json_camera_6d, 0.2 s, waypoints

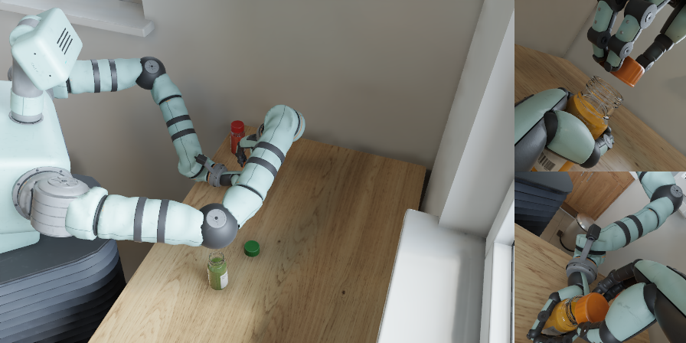R -18 -14 1312, 0 74 67, -74 -45 50, 32, tips 13 16 104, 18 60 105, 4 61 105. L -7 67 1336, 44 69 -58, -90 30 -33, 0, tips 14 -36 100, 17 -46 101, 5 -36 101. Camera 997, 0 -74 -67
{"right": {"position": [-0.018, -0.014, 1.312], "rotation": [-0.677, 0.497, -0.543, -0.736, -0.453, 0.504], "gripper": 0.032, "thumb": [0.013, 0.016, 0.104], "index": [0.018, 0.060, 0.105], "middle": [0.004, 0.061, 0.105]}, "left": {"position": [-0.007, 0.067, 1.336], "rotation": [0.055, -0.660, -0.749, -0.896, 0.298, -0.328], "gripper": 0.000, "thumb": [0.014, -0.036, 0.100], "index": [0.017, -0.046, 0.101], "middle": [0.005, -0.036, 0.101]}}

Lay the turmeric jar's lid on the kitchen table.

{"right": {"position": [0.014, -0.021, 1.303], "rotation": [-0.830, 0.376, -0.411, -0.557, -0.557, 0.616], "gripper": 0.018, "thumb": [0.015, 0.036, 0.099], "index": [0.018, 0.048, 0.102], "middle": [0.004, 0.054, 0.103]}, "left": {"position": [-0.006, 0.067, 1.336], "rotation": [0.054, -0.661, -0.748, -0.897, 0.298, -0.328], "gripper": 0.000, "thumb": [0.013, -0.035, 0.100], "index": [0.017, -0.048, 0.101], "middle": [0.005, -0.037, 0.101]}}
